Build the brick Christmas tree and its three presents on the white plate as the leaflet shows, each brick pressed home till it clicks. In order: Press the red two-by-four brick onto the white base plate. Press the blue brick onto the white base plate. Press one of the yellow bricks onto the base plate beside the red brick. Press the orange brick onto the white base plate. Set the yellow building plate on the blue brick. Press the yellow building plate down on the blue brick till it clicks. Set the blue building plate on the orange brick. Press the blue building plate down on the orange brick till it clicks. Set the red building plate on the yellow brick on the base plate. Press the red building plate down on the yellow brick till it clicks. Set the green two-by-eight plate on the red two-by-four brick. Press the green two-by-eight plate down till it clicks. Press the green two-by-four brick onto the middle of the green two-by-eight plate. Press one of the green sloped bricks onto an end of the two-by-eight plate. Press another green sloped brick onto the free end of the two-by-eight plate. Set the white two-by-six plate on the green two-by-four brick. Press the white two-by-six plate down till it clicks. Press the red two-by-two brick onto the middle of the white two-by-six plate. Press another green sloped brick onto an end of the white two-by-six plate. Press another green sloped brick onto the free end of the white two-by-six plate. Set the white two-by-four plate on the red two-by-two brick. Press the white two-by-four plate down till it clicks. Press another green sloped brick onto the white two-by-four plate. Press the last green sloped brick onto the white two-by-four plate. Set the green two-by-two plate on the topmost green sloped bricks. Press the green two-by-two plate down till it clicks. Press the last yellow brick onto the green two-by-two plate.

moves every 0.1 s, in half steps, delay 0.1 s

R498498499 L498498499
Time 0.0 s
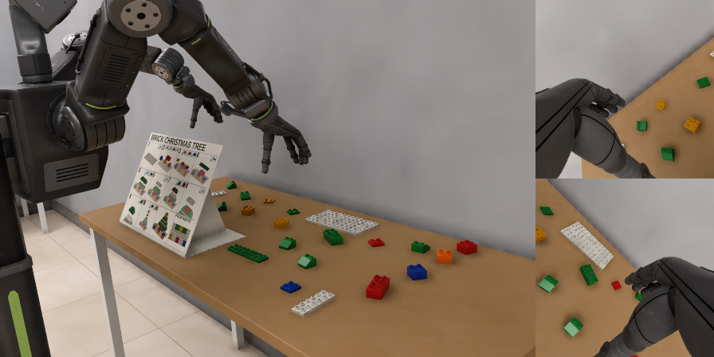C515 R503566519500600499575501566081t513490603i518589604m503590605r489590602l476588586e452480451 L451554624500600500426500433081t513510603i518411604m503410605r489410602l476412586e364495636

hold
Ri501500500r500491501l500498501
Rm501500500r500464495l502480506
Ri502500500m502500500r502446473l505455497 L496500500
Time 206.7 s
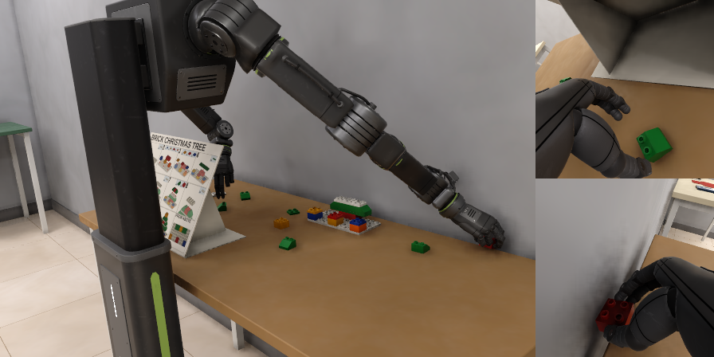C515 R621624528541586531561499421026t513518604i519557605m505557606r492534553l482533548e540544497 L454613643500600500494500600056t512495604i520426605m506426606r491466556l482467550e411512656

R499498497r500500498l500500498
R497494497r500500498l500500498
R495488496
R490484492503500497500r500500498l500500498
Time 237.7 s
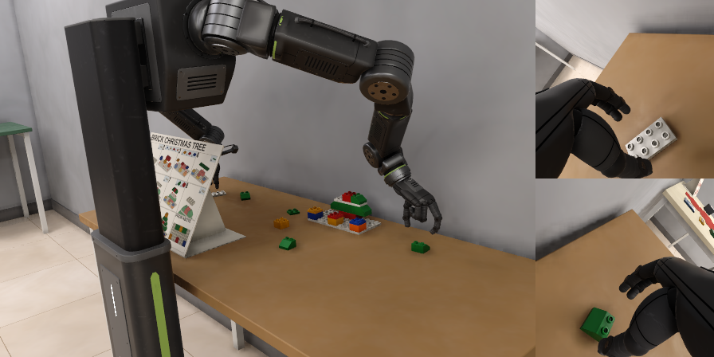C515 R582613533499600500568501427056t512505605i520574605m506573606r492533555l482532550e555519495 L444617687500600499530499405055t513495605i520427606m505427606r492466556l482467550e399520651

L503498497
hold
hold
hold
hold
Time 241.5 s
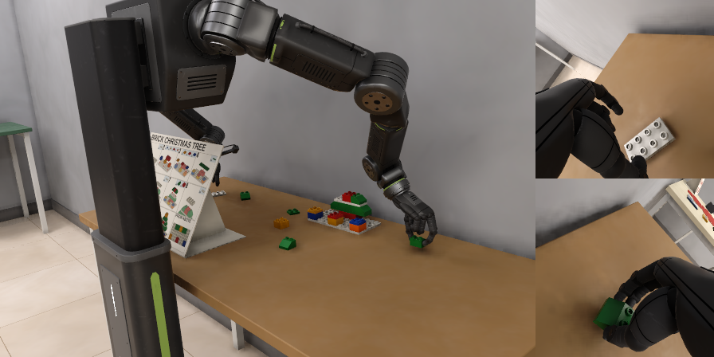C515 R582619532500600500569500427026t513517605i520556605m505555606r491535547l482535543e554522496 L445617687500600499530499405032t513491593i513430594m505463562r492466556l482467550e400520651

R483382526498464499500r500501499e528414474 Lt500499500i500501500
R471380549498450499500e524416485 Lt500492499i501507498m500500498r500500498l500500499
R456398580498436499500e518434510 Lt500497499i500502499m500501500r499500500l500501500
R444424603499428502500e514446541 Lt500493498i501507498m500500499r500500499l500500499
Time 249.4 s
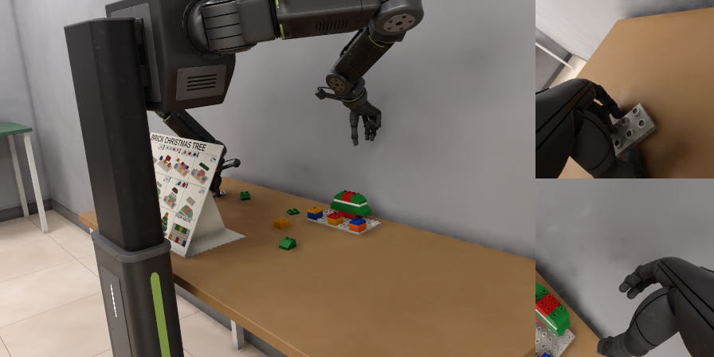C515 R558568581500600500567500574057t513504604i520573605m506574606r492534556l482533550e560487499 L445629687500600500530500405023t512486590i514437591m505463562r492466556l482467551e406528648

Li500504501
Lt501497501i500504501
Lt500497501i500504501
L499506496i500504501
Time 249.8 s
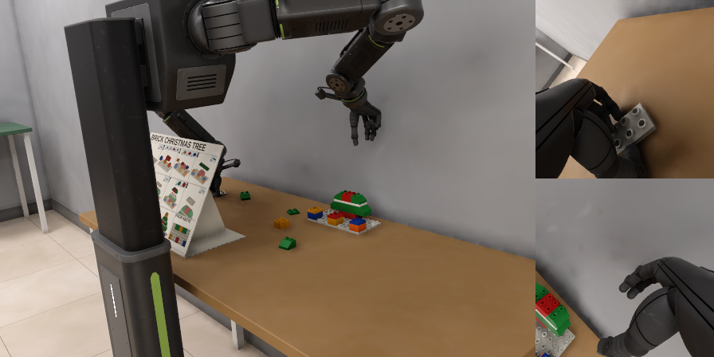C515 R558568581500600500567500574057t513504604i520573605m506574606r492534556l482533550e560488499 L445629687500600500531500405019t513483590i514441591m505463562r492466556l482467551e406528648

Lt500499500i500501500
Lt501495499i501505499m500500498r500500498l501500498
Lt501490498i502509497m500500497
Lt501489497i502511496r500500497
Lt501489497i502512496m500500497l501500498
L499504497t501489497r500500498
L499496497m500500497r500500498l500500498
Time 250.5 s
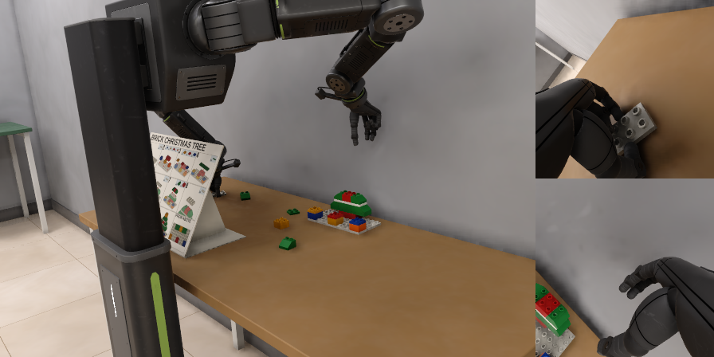C515 R558568581500600500567500574057t513504604i520573605m506574606r492534556l482533550e560488499 L445629687500600500531500405016t514481590i515441590m505463559r492466553l483467548e406528648

L499488497
L499478497m500500497r500500498l500500498
L499468497
L499458497i502513495m500500498r500500498l500500498
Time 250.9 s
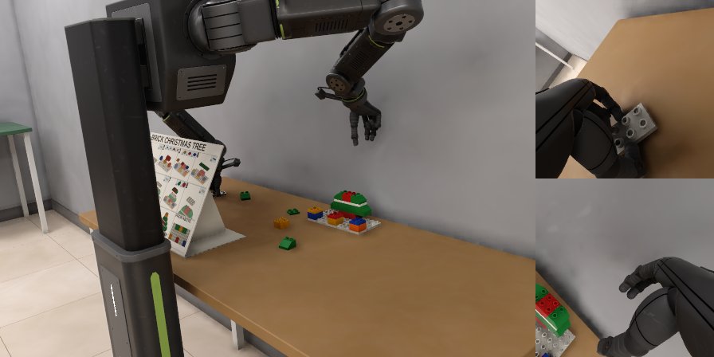C515 R558568581500600500567500574057t513504604i520573605m506574606r492534556l482533550e560487499 L445628687500600500530500405016t514481591i515442591m505463555r492466551l482467546e404526649

L501454498
L500462500m500499498r500499498l500499498
hold
hold
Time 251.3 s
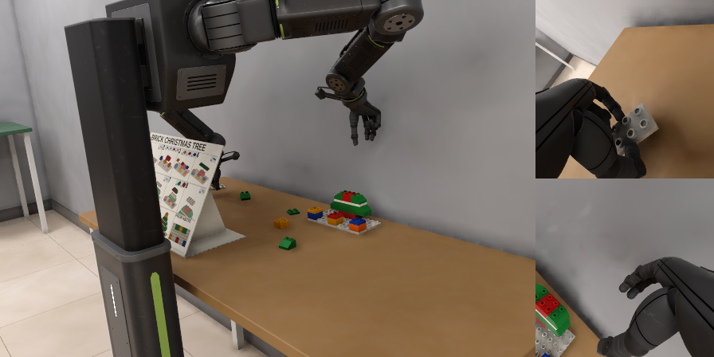C515 R558568581500600500567500574057t513504604i520573605m506574606r492534556l482533550e560487499 L445622687500600500530500405016t514481591i515442591m505463553r492466548l482466544e402523650

L499496497
Lt501489496r499499499l500499499
hold
R495500496500498500500 L499492497
R475504487500488500500 L502466494500504500500
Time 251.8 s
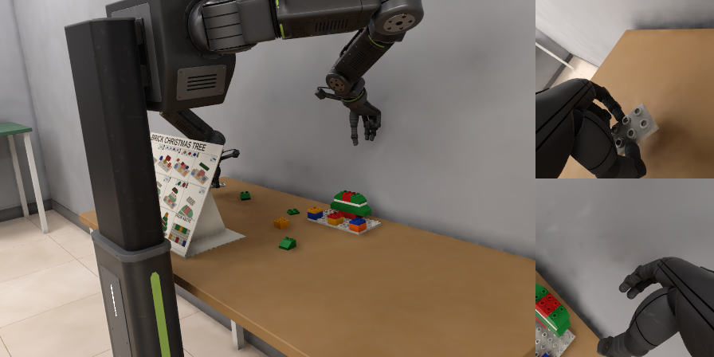C515 R558568581500600500567500574057t513504604i520573605m506574606r492534556l482533550e560487499 L445621687500600500530500405017t514481591i515442591m505462553r491465547l482465543e401522650

R450508474500476500500 L506434489500508500500
R427512460500456500500 L512410479500518500500
R410514453500438500500e498516449 L517396468500526500500e468462506
R405516451500424500500e497516446 L526396456500534500500e456440504
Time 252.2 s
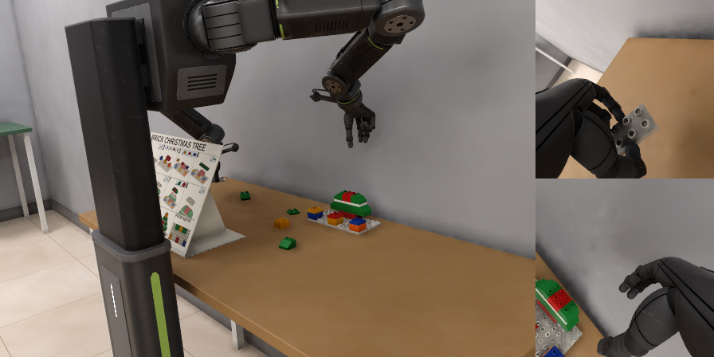C515 R551569578500600500556500583057t513504604i520573605m506574606r492534556l482533550e560489494 L446612685500600500525500403016t514481591i515442591m505462553r491465547l482465542e396516651

R407516451500418500500e497518446 L531400445500538500500
R410514453500416500500e495516452 L541408436501542498500
R414514454502414501500e495514460 L546418427500544500500
R414514456501414503500e495516466 L552424423500546500500
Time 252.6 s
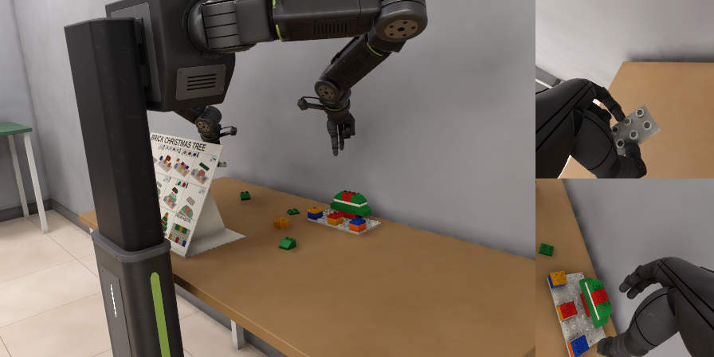C515 R537571571501600499516501599057t513504604i520573605m506574606r492534556l482533550e559492486 L451597677500600501505501400016t514482591i515442591m505462553r491465547l482465542e390508651

R414514456501414503500e496510480 L555430417498548499500
R414514456502414501500e499506491 L560436417498548499500
R410514455502416501500e499506508 L563442414498550499500
R406514453500418500500e502510513 L566446412500550500500
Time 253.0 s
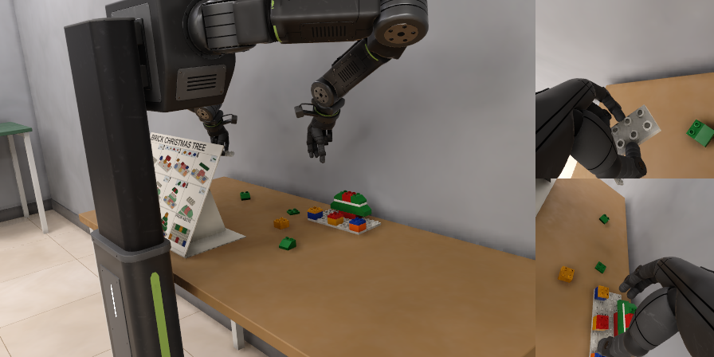C515 R523574564501600500470500596057t513504604i520573605m506574606r492534556l482533550e559493484 L460586665500600500480500402016t514482591i515442591m505462553r491465547l482465542e389506651

R404516453499422502500e502522513 L566448412500552500500
R407514456499436502500e501532511 L568450413500552500500
R418512462501454503500 L568452413500552500500
R442508472 L569454414498552499500
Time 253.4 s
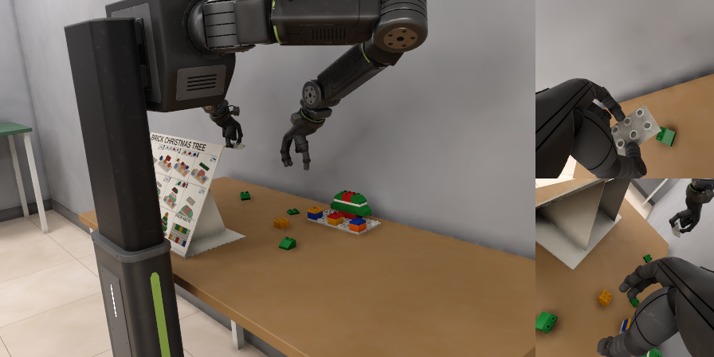C515 R509576557501600500436500577057t513504604i520573605m506574606r492534556l482533550e559497485 L470578652500600501454500411016t514482591i515442591m505462553r491465547l482465542e392507652

R466504482500486500500 L572456413498550499500
L573458415498550499500
L573458415501548498500e565512514
L574458418501548498500
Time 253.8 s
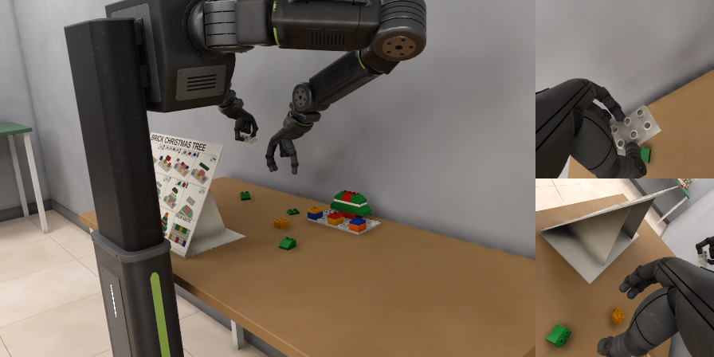C515 R504577555501600500430500571057t513504604i520573605m506574606r492534556l482533550e559499486 L481571639499600500432500426016t514482591i515442591m505462553r491465547l482465542e400509654

R498500499 L574458418500546500500
L576458418500546500500
L578456419498544499500
L580456421498542499500
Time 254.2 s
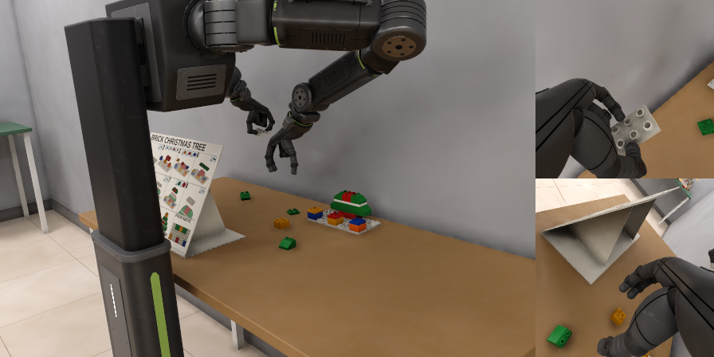C515 R504577555501600500430500571057t513504604i520573605m506574606r492534556l482533550e559499486 L493565626500600501416500446016t514482591i515442591m505462553r491465547l482465542e413511656

L581456422498540499500e599496502
L581456424501538498500e608478499
L583454425501536498500e608464499
L582454426501534498500e610450493
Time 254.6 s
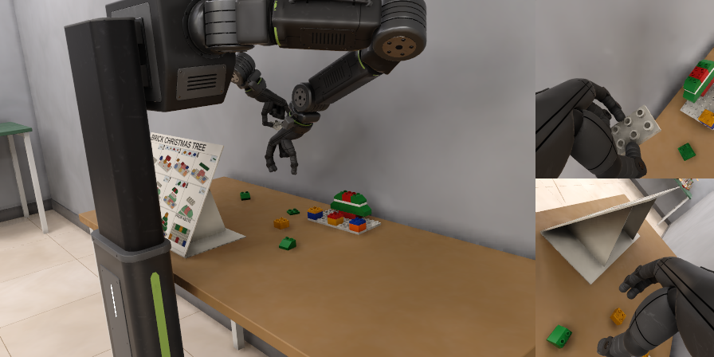C515 R504577555501600500430500571057t513504604i520573605m506574606r492534556l482533550e559499486 L506559615500600500406500465016t515482591i515442591m505462553r491465547l482465542e429509656

L583452431500532500500e606448487
L584450433500528500500e604452478
L584450438500524500500
L581456443498518499500e589470469
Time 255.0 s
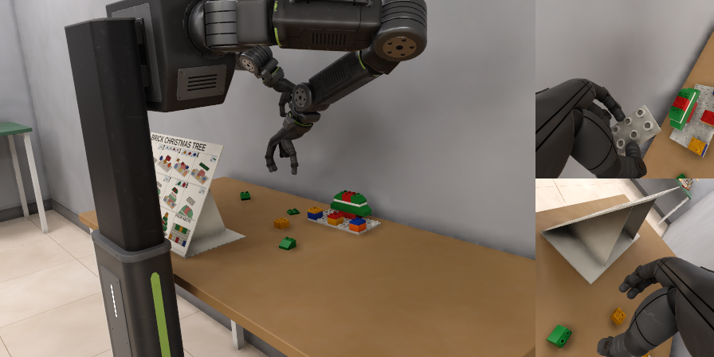C515 R504577555501600500430500571057t513504604i520573605m506574606r492534556l482533550e559499486 L520551604500600501402500481016t514482591i515442591m505462553r491465547l482465542e446502653

L569462452e578458469
L547474467e555466476
Lt501488494i501511495r500499500e530474487
L509494492501500498500
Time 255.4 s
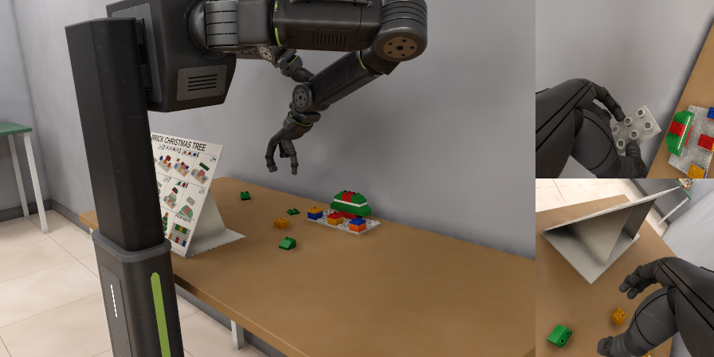C515 R504577555500600500430500571057t513504604i520573605m506574606r492534556l482533550e559499486 L530546597499600500401499487016t515482591i515442591m505462553r491465547l482465542e456496650

hold
hold
hold
hold
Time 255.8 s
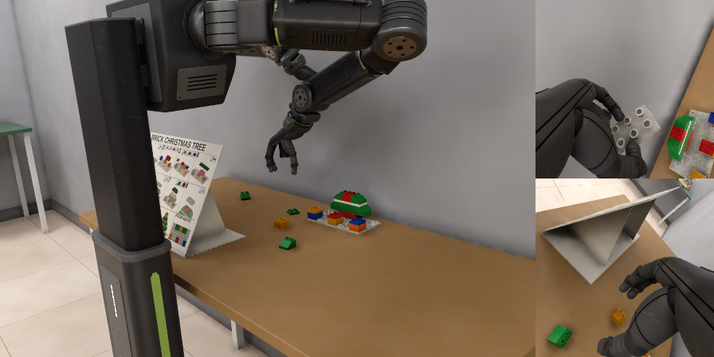C515 R504577555500600500430500571057t513504604i520573605m506574606r492534556l482533550e559499486 L531546597500600500401500487016t515481591i515442591m505462553r491464547l482465542e456496649

hold
L496498501
L494498500
hold
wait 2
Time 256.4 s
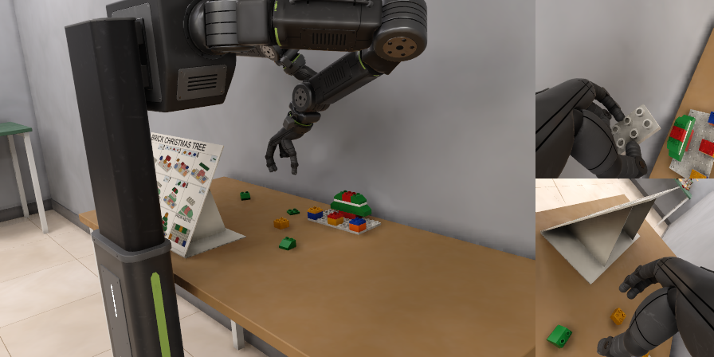C515 R504577555500600500430500571057t513504604i520573605m506574606r492534556l482533550e559499486 L531546597500600500401500487016t515481591i515442591m505462553r491464547l482465542e456496649

R498500499 L498500499
R498508499e500508500 L498510499e500510500
R498524499e500524500 L498524499e500526500
R498544499e499542502 L498544499e500542500
R498556499e499552502 L498554499e500552500
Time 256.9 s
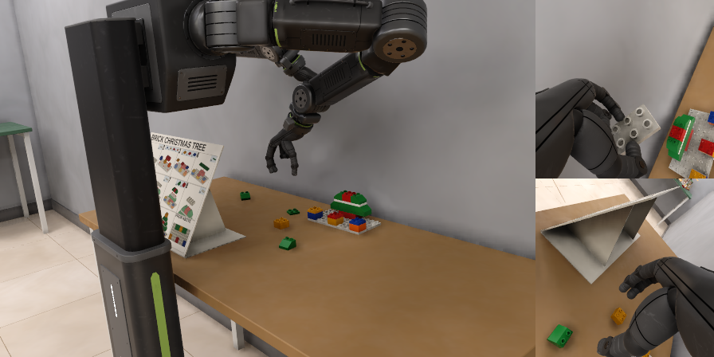C515 R504579555500600500430500571057t513504604i520573605m506574606r492534556l482533550e559502486 L531548597500600500401500487016t515481591i515442591m505462553r491464547l482465542e456499649

R498554499e501550503 L498552499e500552500
R496554499e501554503 L498554499e500554500
R496556499e501556503 L496556499e500558500
R496558499e499560502 L496558499t499489495i501512495e500560500
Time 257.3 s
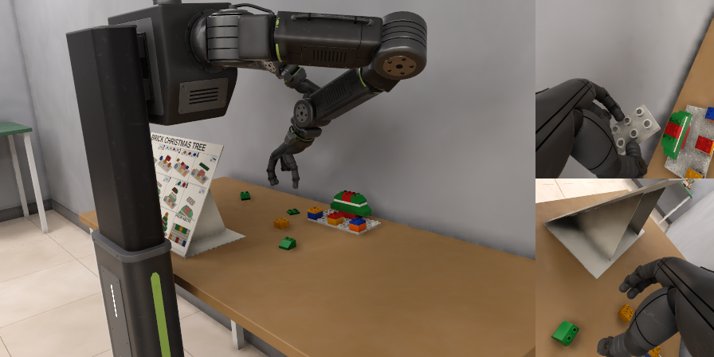C515 R504588555500600500430500571057t513504604i520573605m506574606r492534556l482533550e559511486 L531557597500600500401500487016t515481591i515442591m505462553r491464547l482465542e456507649

R498554499e499554502 L497554501e500556500
R498544499e500546500 L497544501e500548500
Re501532498 Le500534500
hold
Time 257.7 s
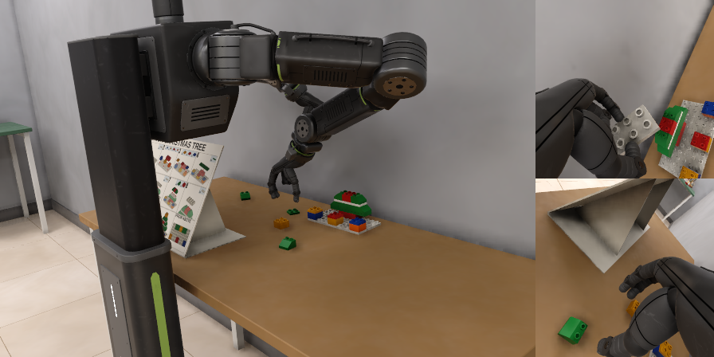C515 R504596554500600500430500571057t513504604i520573605m506574606r492534556l482533550e559518486 L531565597500600500401500487016t514481591i514442592m505462553r491464547l482465542e456515649

hold
hold
hold
R495534503500494500500 L511522498500494500500
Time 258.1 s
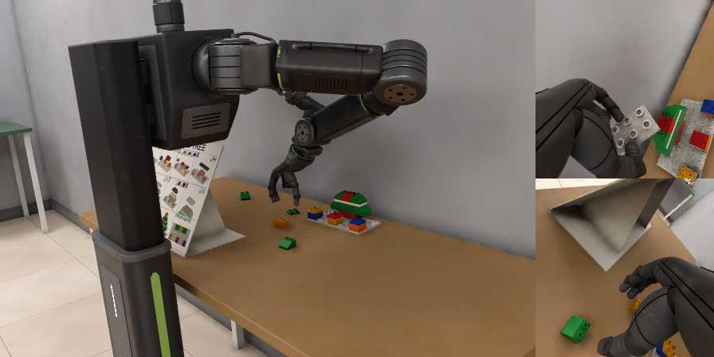C515 R504597554500600500430500571057t513504604i520573605m506574606r492534556l482533550e559519485 L531566597500600500401500487016t514481591i514442592m505462553r491464547l482465542e456516649

R492568504499490502500 L527544496498486499500
R492592504499496502500e493568521 L540568495498476499500
R496594501499504502500 L548582495498466499500e549550462
R498570499500508500500 L551590494498458499500e558540454
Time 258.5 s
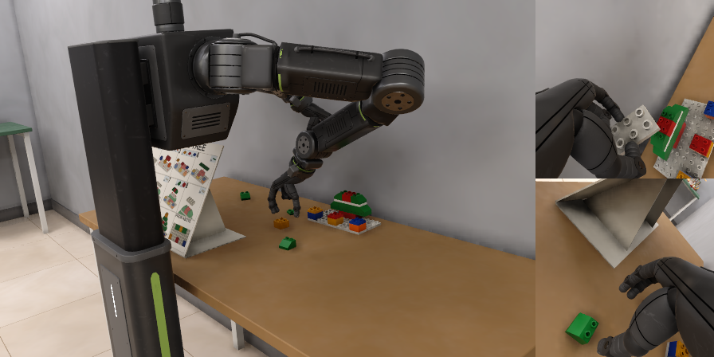C515 R503608555499600500428500569057t513504604i520573605m506574606r492534556l482533550e558527489 L536574596500600499403500477016t514481591i514442592m505462553r491464547l482465542e461521646

L551592492499454497500e562532447
L549594493499452497500e567524440
R496504499 L546594495499452497500e564530435
L543596498499454497500e553544436
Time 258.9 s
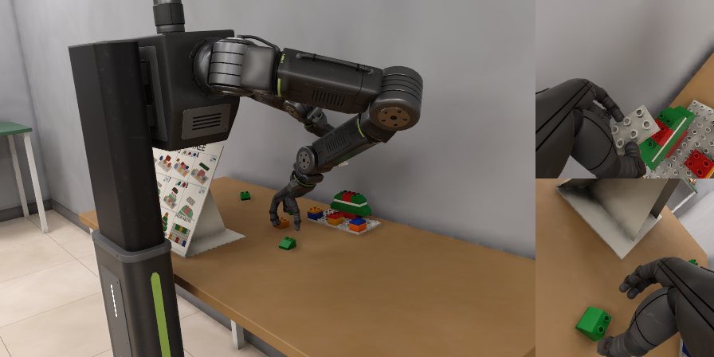C515 R503613555499600500430500571057t513504604i520573605m506574606r492534556l482533550e557531488 L544589595500600498411499454016t514481591i514442592m505462553r491464547l482465542e470526637

L537596498499458497500e543556436
L527588496501466496500e529556445
L516572497501476496500
L507548498
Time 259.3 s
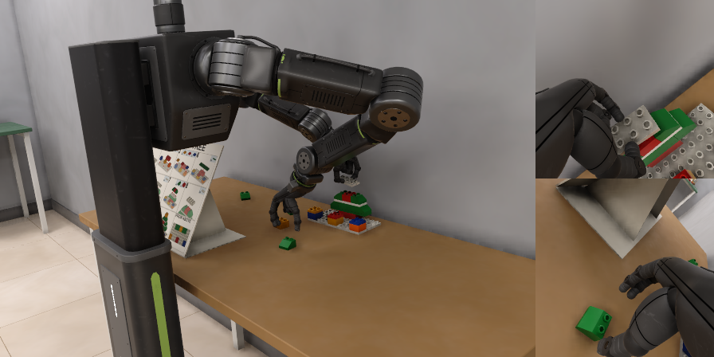C515 R503613555500600500430500571057t513504604i520573605m506574606r492534556l482533550e557531488 L549603595501600498422500437016t514481591i514442592m505462553r491464547l482465542e476534629

hold
hold
hold
hold
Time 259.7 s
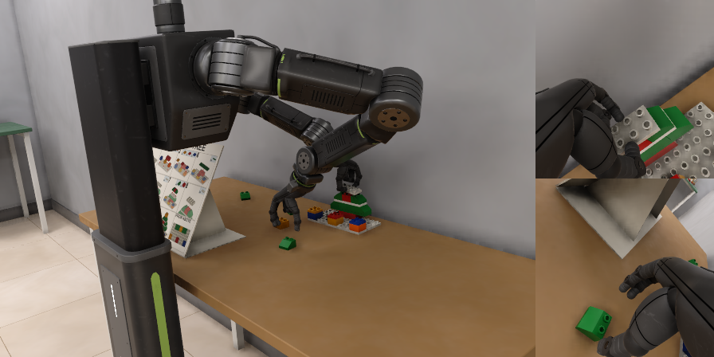C515 R503613555500600500430500571057t513504604i520573605m506574606r492534556l482533550e557531488 L550606595502600498424501435016t514481591i514442592m505462553r491464547l482465542e476536627

hold
hold
hold
R497500503
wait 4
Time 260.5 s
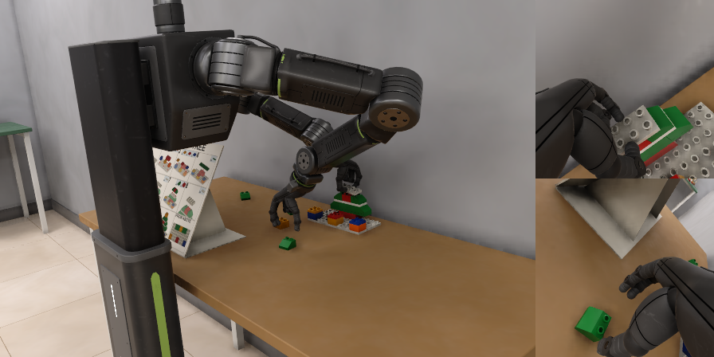C515 R503614555499600500430500571057t513504604i520573605m506574606r492534556l482533550e557531488 L550606595502600498424501435016t514481591i514442592m505462553r491464547l482465542e476536627

L499500504490502499500t499489495i503513494
L498502506482504496500
L499502510475504494500
R496498501 L498504512475504494500
L498504512480504495500
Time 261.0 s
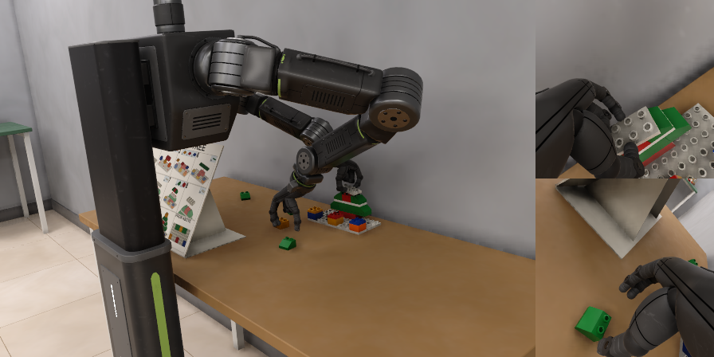C515 R503614555499600500430500571057t513504604i520573605m506574606r492534556l482533550e557531488 L550607595504599490423496437016t513481591i516442592m505462553r491464547l482465542e473537630

L499506510
L499508508
L500508506
L500508506
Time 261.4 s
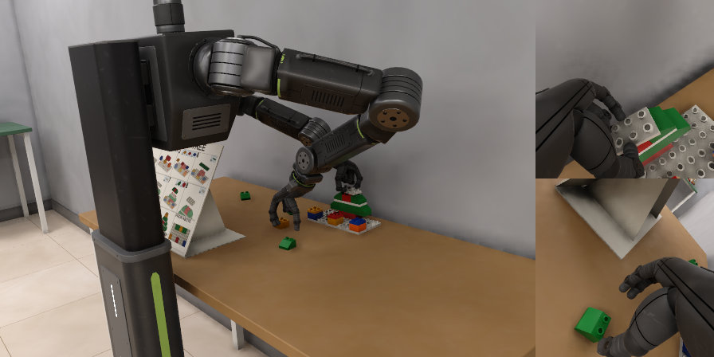C515 R503613555500600500430500571057t513504604i520573605m506574606r492534556l482533550e557531488 L550608597505598483422493438016t513481591i516442592m505462553r491464547l482465542e471538632

L500506506
L499506504
L497506503
L497506501
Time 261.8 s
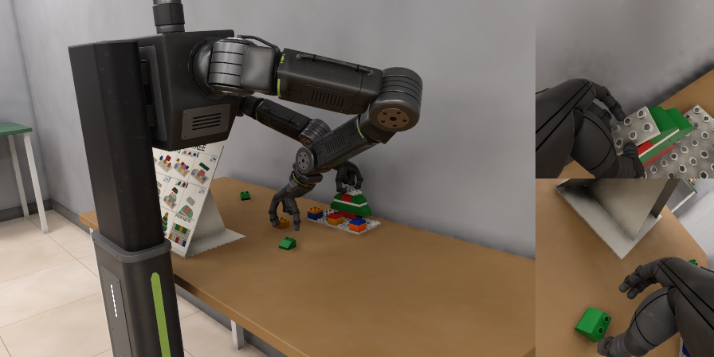C515 R503613555500600500430500571057t513504604i520573605m506574606r492534556l482533550e557531488 L551608597505598483422493438016t513481591i516442592m505462553r491464547l482465542e471538632

hold
hold
L497502501t502489496
L497498501500498500500
L496494499500488500500
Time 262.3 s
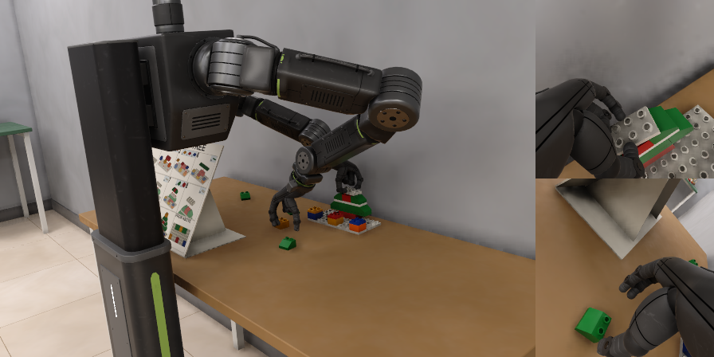C515 R503613555500600500430500571057t513504604i520573605m506574606r492534556l482533550e557531488 L551608597505598483422493438016t513481591i516442592m505462553r491464547l482465542e471538632

L495494496501478498500
L495496496501478498500e510502489
L496500499
L497504501
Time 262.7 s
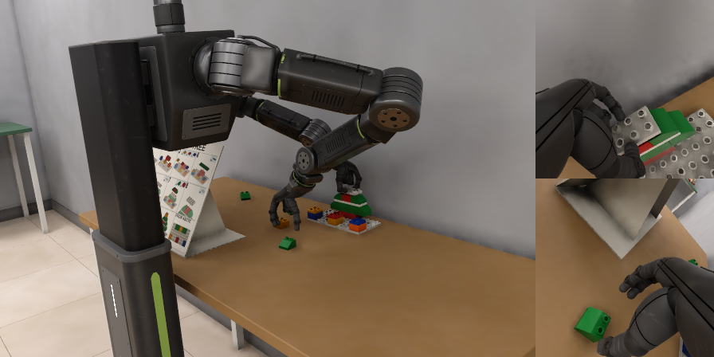C515 R503613555500600500430500571057t513504604i520573605m506574606r492534556l482533550e557532488 L551608597507598484428494431016t514481591i516442592m505462553r491464547l482465542e472539631

L499506504
L499506504
hold
hold
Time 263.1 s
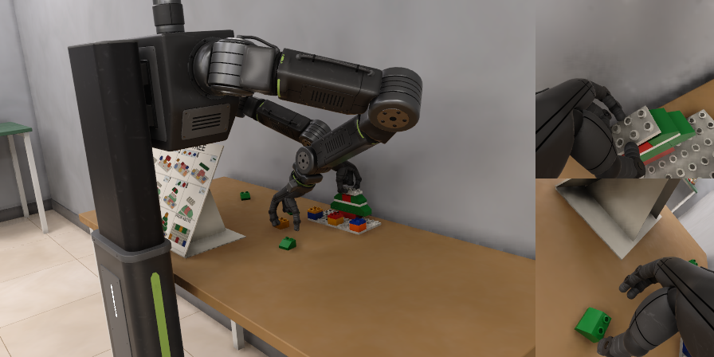C515 R503613555500600500430500571057t513504604i520573605m506574606r492534556l482533550e557531488 L551608597508598484429494430016t514481591i516442592m505462553r491464547l482465542e472539630

L499506502
hold
hold
L497504501
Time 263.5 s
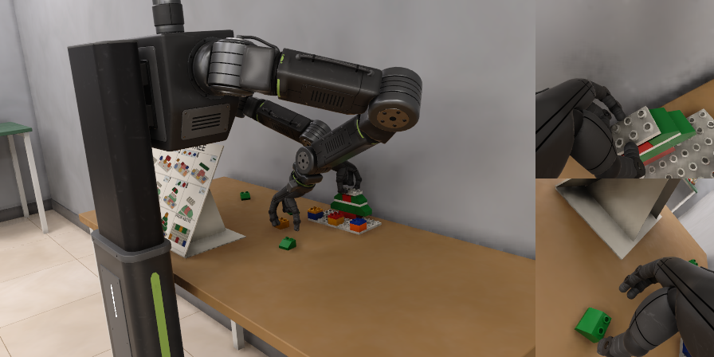C515 R503613555500600500430500571057t513504604i520573605m506574606r492534556l482533550e557531488 L551609597507598484429494430016t514481591i516441592m505462553r491464547l482465542e472539630

hold
Lt502491497i500510496
L497502501t501497499i500503499
L497500501t500501500i500499500
L497498501t500502500
L497494501502502501500t499503500i500498500
L497486501518508508500t499503500i500497500
L497476501533516513500t499504500i499495500m500500501r500501501l500500501
L498474499533516513500t500503500m500501505r500500503l501502502
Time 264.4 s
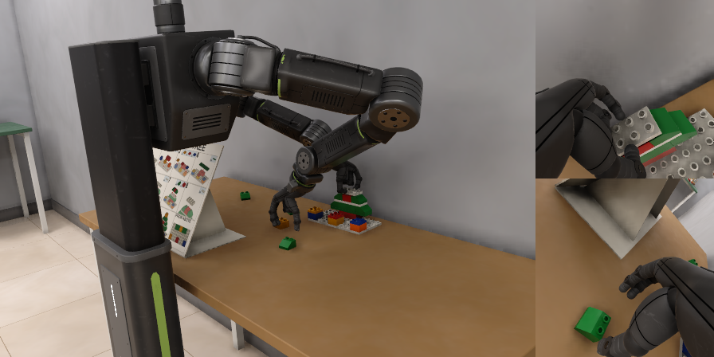C515 R503613555500600500430500571057t513504604i520573605m506574606r492534556l482533550e557532488 L551608598505599488428495431021t513484590i516439592m505462553r491464547l482465542e474538629

L500476500i498497500m500502506r500502505l500501503
Lt501500500m500501506r500501503l500501505
Li499500500m500500505r500502503l500501504
Lr500501503
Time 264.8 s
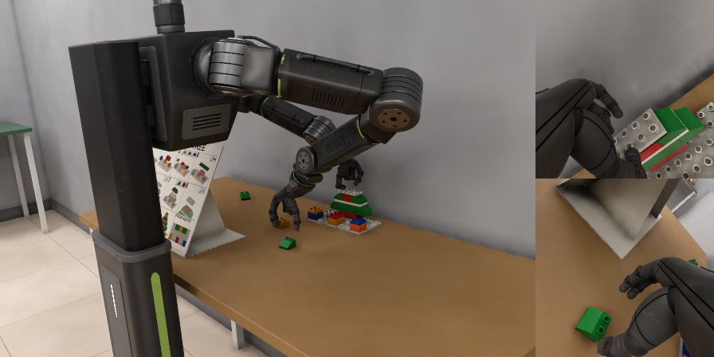C515 R503613555499600500430500571057t513504604i520573605m506574606r492534556l482533550e557532488 L551605598500600500424500435024t513486591i514435592m505464559r491466551l482467547e476535628

Ll501501502
Lm500500501
Lr500500502
Lt500498500i500503500l500499501
L496498499t500495500i500505500
L496500499i500505500
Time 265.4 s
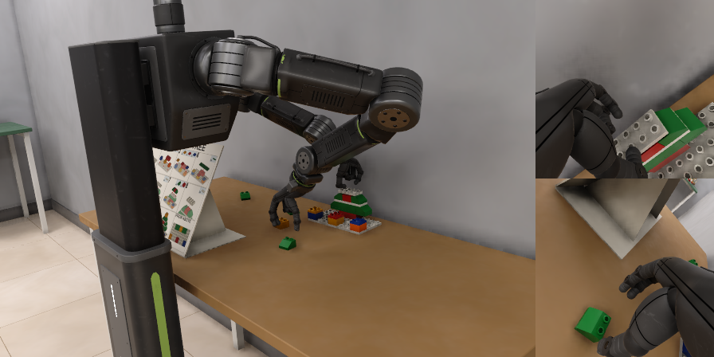C515 R503613555500600500430500571057t513504604i520573605m506574606r492534556l482533550e557532488 L551605598500600500424500435022t514485590i514437592m505464562r492467555l482467550e476535628

Li500505500
L496502499i500505500
Lt501498500i501505500
L498502499t501497500i501505500
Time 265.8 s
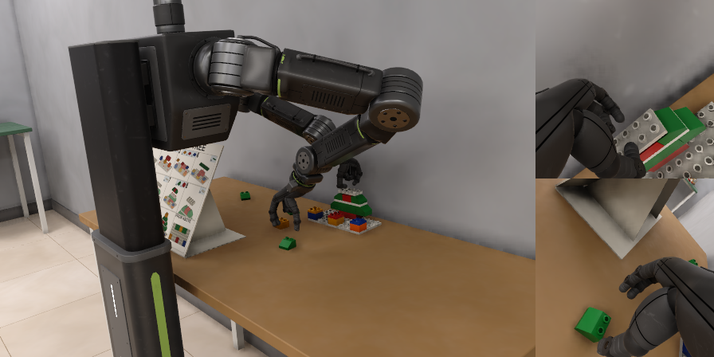C515 R503613555500600500430500571057t513504604i520573605m506574606r492534556l482533550e557532488 L551605598500600500424500435015t514481591i514443592m505464562r492467556l482467550e476535628

Lt501497500i501505500
L498502499t500496500i500505500
Lt500496500i500505500
L497502501t500496500i500505500
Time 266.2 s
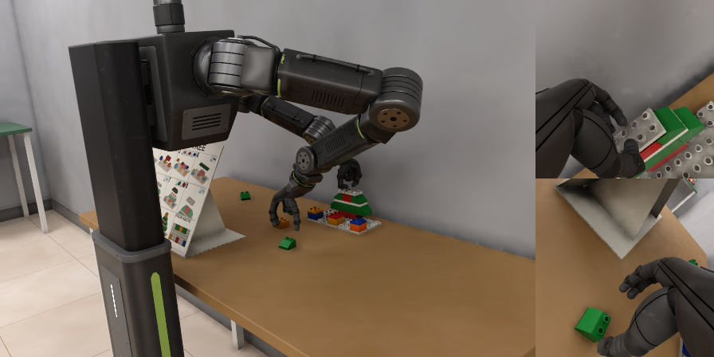C515 R503613555500600500430500571057t513504604i520573605m506574606r492534556l482533550e557532488 L551605598500600500424500435008t515477591i515449592m505464562r492467556l482467550e476536628

L497502501t500497500i501505500
L497504501t500497500i501505500
L496508501t500497500i501505500
L496514499t500496500i500504499
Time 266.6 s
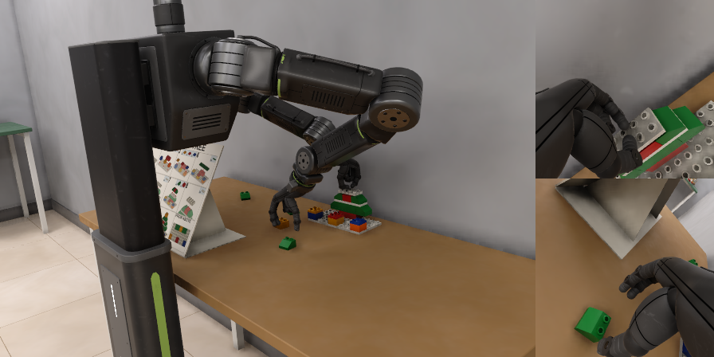C515 R503613555500600500430500571057t513504604i520573605m506574606r492534556l482533550e557532488 L551606598500600500424500435001t515473591i516455592m505464562r492467556l482467550e476536627

L496520499t500496500
L496524499t500495500
L496530499t500496500e504512489
L496534501
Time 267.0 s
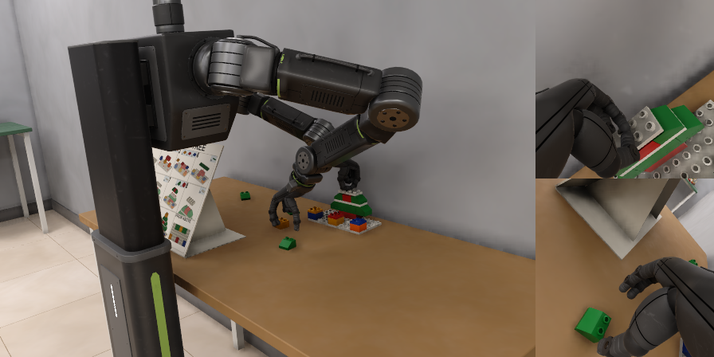C515 R503613555500600500430500571057t513504604i520573605m506574606r492534556l482533550e557531488 L551607598501600500424500435000t515468590i516458590m505464562r492467556l482467550e476537627

L496532501t500497501
hold
hold
L497526501
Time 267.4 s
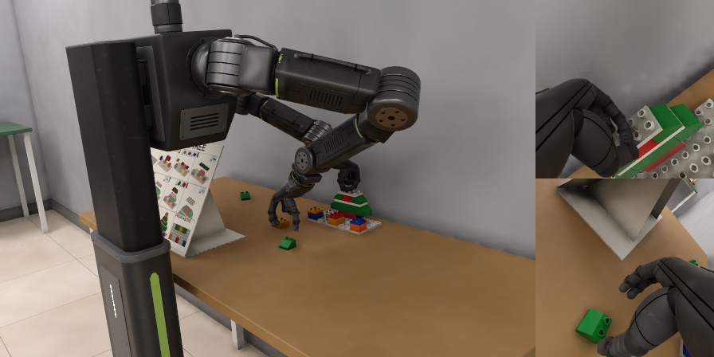C515 R503613555500600500430500571057t513504604i520573605m506574606r492534556l482533550e557531489 L551608598501600500424501435000t515467589i516458589m505464562r492467556l482467550e476537627

L497516501
L497504501
L497494501t500500501i500499502
L497482501t501495498i501503499m500500498r500500498l500500498
L496472501t501490495i501508496m500500497
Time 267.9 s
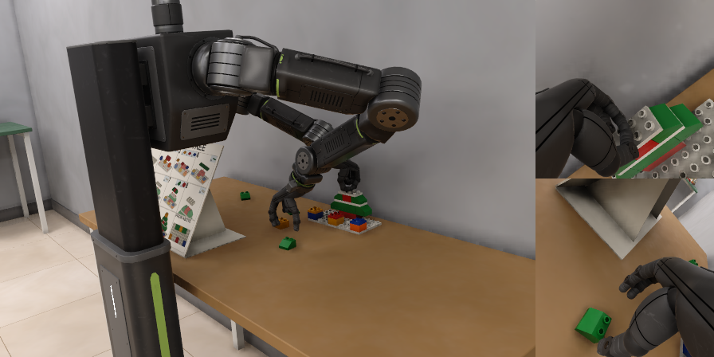C515 R503614555499600500430500571057t513504604i520573605m506574606r492534556l482533550e557531488 L551608598500600500424500435000t515467590i516458590m505464562r492467556l482467550e476536627

R496498499 L496464499t502489493i502509494r500500497l501500498
L494470498t501489494i501510494m500500497l501500498
Lt502489494m500500497r500500498
Lr500500498l500500498
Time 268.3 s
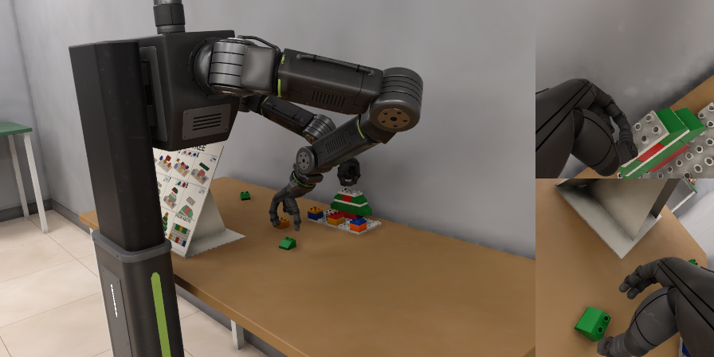C515 R503613555500600500430500571057t513504604i520573605m506574606r492534556l482533550e557531488 L551603598500600500424500435000t514466590i516458590m505464558r492467553l482467547e476534628

Lm500500497r500500498l500500498
Lt502488493i502510493r500500498
Lt502490495i502509495m500500498r500500498l500499498
R496502499t500503500i500497500m500497500 L495496503t501494497i501505497m500500498l500500499
